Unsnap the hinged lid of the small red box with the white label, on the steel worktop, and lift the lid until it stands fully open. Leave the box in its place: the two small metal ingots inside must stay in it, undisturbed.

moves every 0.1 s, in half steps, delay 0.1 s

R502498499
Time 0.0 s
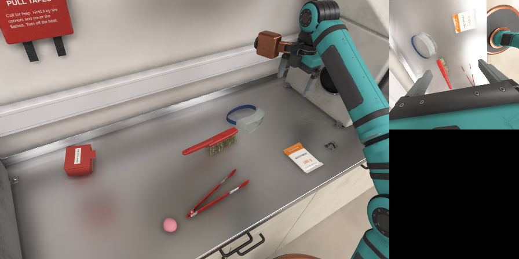C544 R592630443500600500552500414110

R491500497
R471504494499502503500
R438510488497502505500
R405518484497504509496
R380524479497504509500
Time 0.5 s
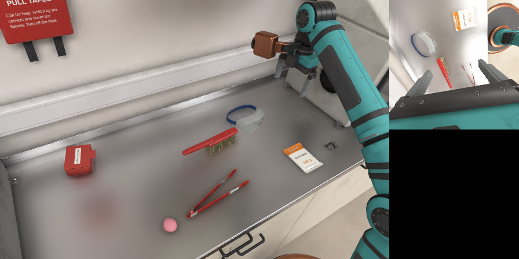C544 R586631443499600499551500414110

R365528478495504512500
R357530478495504512500
R354532477494506514497
R354532475494506514500
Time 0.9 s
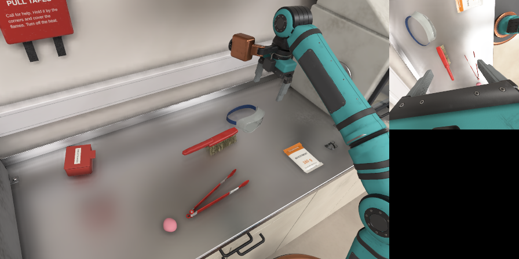C544 R565635440494600497549501413103

R354534475495506516500
R352534477494506514500
R352536477495506516496
R352536477494506514500
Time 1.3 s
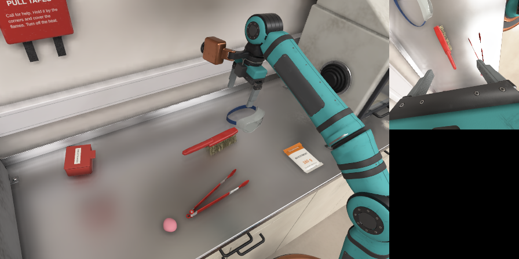C544 R542641436487599495546501411099

R354538477495506516500
R354538477495506516500
R355538479495506516496
R355540479495506516500
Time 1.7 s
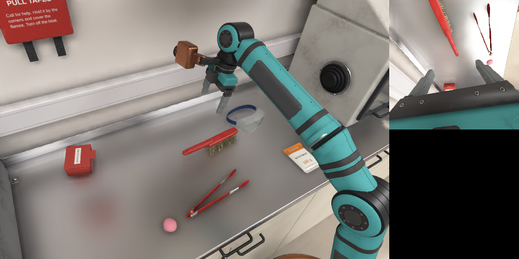C544 R519647433479597492543502410095

R355542479495506516500
R357544478493508517500
R357544478493508517496
R357546478493508519500
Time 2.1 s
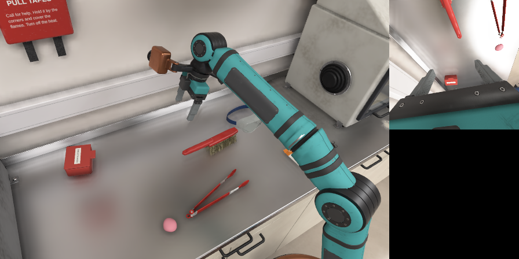C544 R496654429471595490539502408091

R357548478493508519497
R359550478493508519500
R359552479493508519500
R359554479493508519500
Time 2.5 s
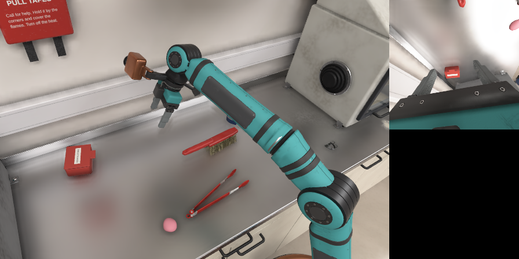C544 R473662426462592488535502406088

R360556481493508519497
R362558481494508521500
R362560481492508521500
R366562480492508521500
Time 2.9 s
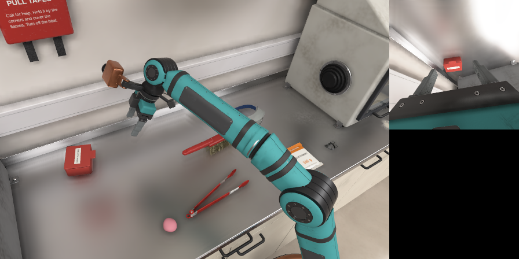C544 R451671423453587487531502405085

R368564481492508521500
R377564482492508521500
R391560486493508519500
R410550488493508517500
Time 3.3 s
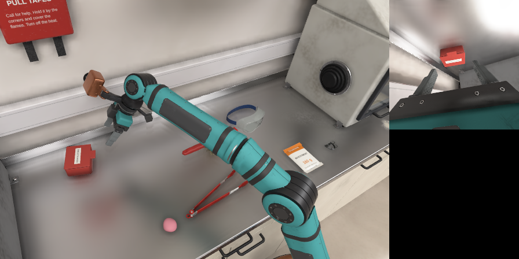C544 R431682420444581485527501404085

R430540491496506514500
R456526493497504509500
hold
R491502499
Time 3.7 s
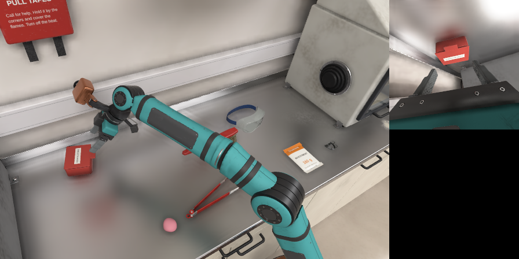C544 R419688419438577485524500403085

hold
hold
hold
hold
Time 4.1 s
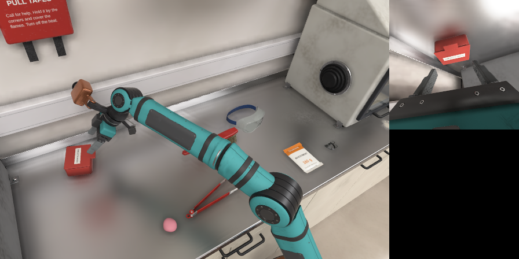C544 R418689419438577485524500403085

hold
R504496499
R506494498
hold
R506494498
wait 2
R504504499501500502495
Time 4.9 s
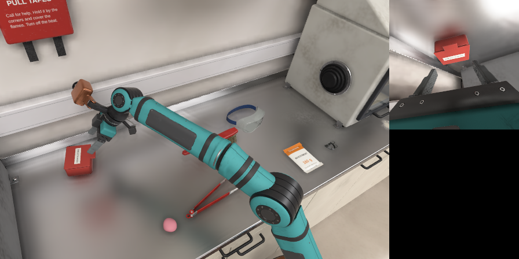C544 R419688418438577485524500403085

R504514501499500503485
R506530500499502504500
R506544500498502507487
R506554498499502509500
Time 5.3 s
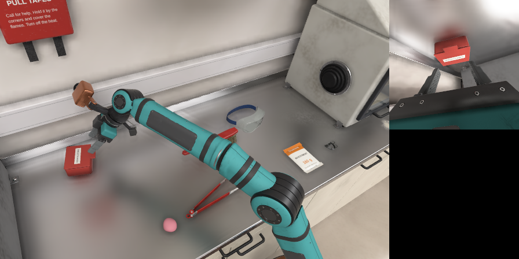C544 R419692419437576485523500403060

R504558499499500509493
R502556499499500509500
R500550500499500509500
R499538498
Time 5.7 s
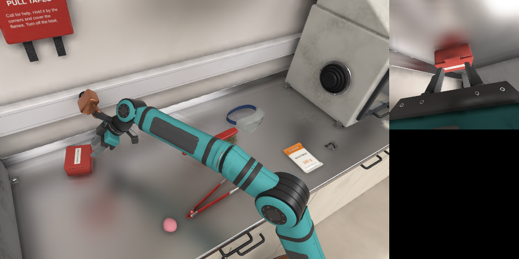C544 R419701418433573484523500403050

R500528500499500504500
R501516497499500504500
R502506499
hold
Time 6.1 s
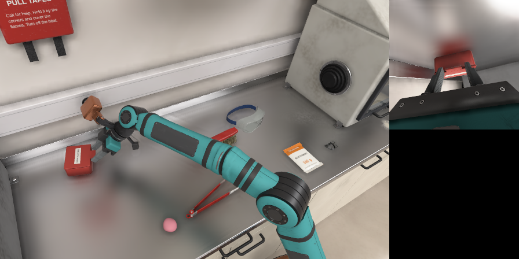C544 R419706418431571484523500403050

R502496499500500500500
hold
hold
R504496499500500500497
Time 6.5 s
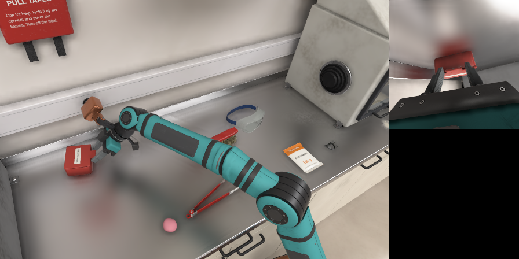C544 R419706418431571484523500403050

R504496499500500500496
hold
R502496499500500500497
hold
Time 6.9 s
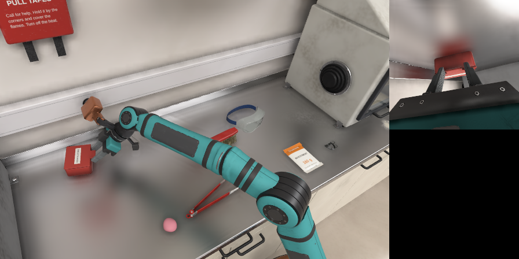C544 R419706418431571484523500403043

R502496499500500500497
hold
R504496499500500500497
hold
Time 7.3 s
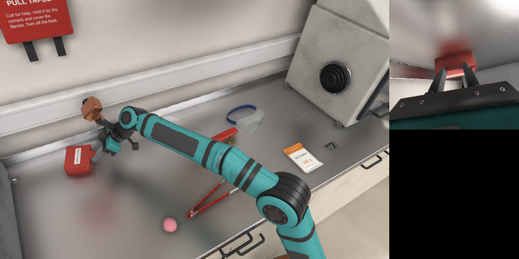C544 R419706418431571484523500403040

hold
R504496499500500500496
R502490499500500500509
R502484499
R502476499
R502468499
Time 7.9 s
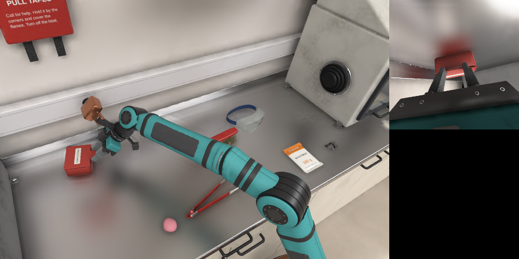C544 R419705418431571484523500403040

R497458499501500502500
R495450497
R489442497
R484436495
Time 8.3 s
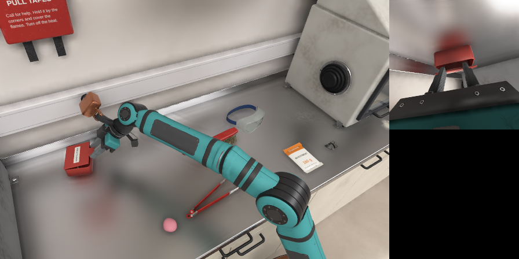C544 R418699418431571484523500403040

R475436493
R468438491
R461442489
R456446487
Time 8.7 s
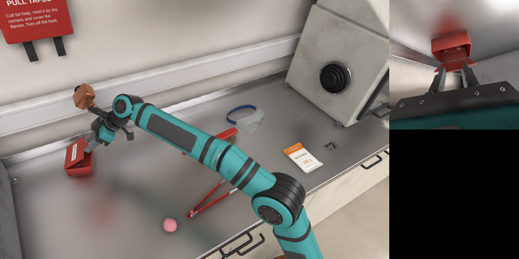C544 R414690417431571484523500403040

R452452486
R447458485
R443464485
R443470485
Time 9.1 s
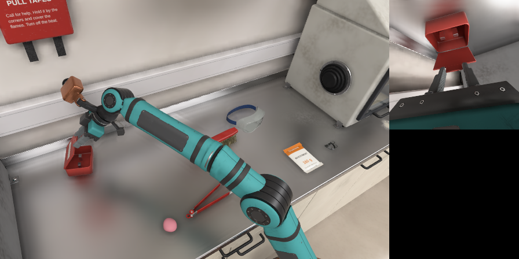C544 R406683415431571484523500403040

R443480485
R445484486
R447492485
R452494486
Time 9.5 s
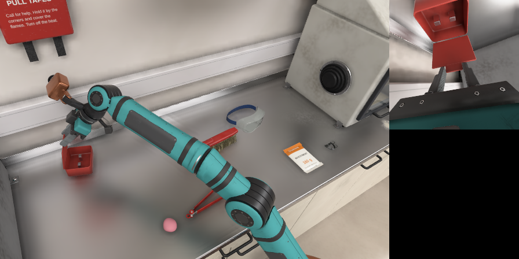C544 R396680413431571484523500403040

R456498487
R461502489
R466504492
R472506492
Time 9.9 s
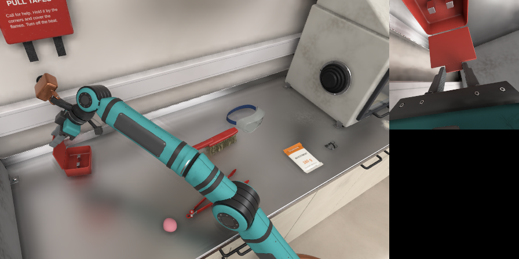C544 R389681411431571484523500403040

R479506494
R486504494
R504496499
hold
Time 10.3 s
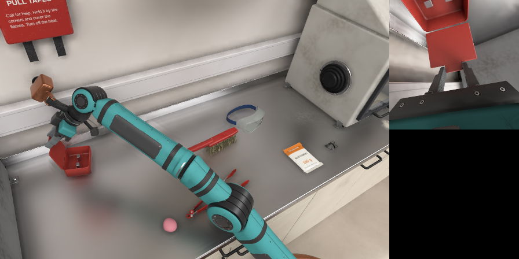C544 R387681411431570484523500403040

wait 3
R499496498498500507500
R497498499496500514500
R495498497495500518500
R492500496495500518500
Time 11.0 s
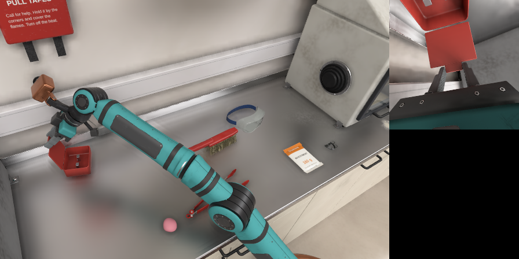C544 R386681411427566483523500403040

R492502496497500516500
R492504496498500513500
hold
hold
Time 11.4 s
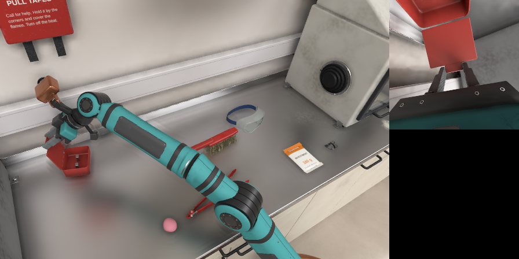C544 R385681410422560482523500403040

R500500500
hold
hold
hold
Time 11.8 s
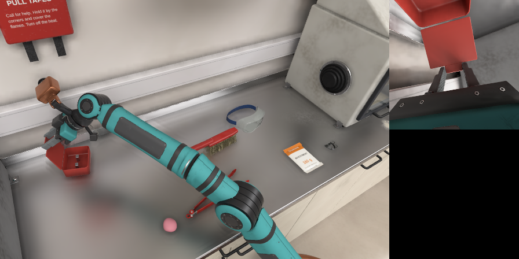C544 R384682410422560482523500403040

R502500499
R499500498
R497500499
R497500499
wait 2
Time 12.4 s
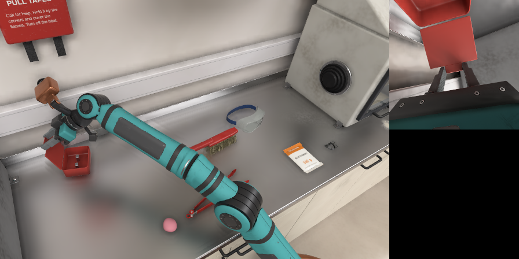C544 R384682410422560482523500403040

R502498499
hold
hold
R502498499500500500516
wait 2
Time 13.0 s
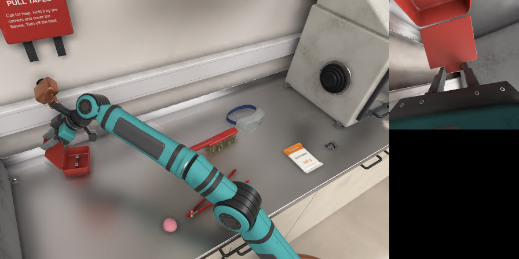C544 R383682410422560482523500403052

R504498499
R513490500500500500514
R527480504
R550462512500500500509
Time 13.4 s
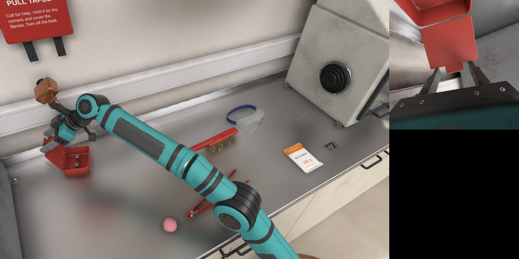C544 R384682410422560482523500403070

R577444518
R601436522500500500510
R619438525
R624446526
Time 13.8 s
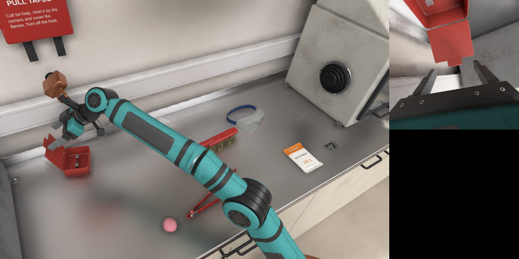C544 R395675413422560482523500403089

R617456526
R601468522
R579478517
R556486512
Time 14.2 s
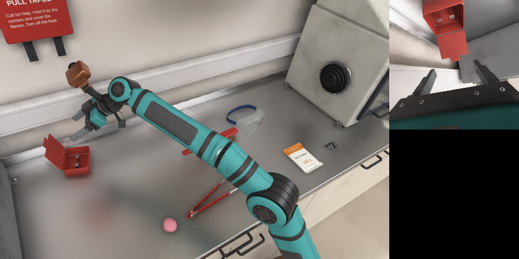C544 R412668417422560481523500403089

hold
hold
hold
hold
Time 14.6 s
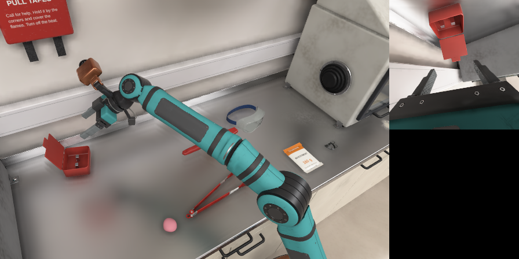C544 R417668418422560481523500403089

hold
hold
hold
hold
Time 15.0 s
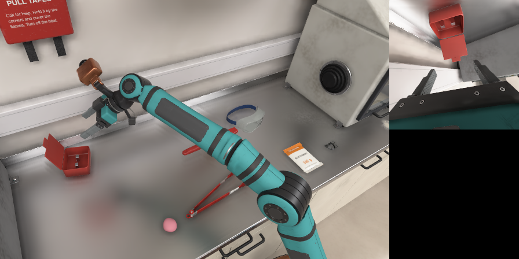C544 R417667418422560482523500403089

hold
hold
hold
hold
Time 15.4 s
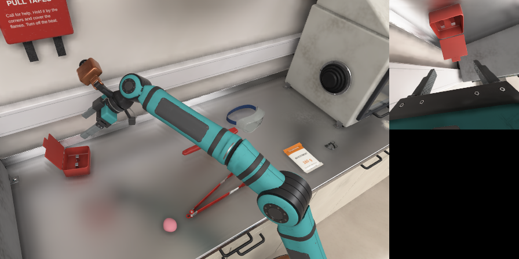C544 R417667418422560482523500403089

done
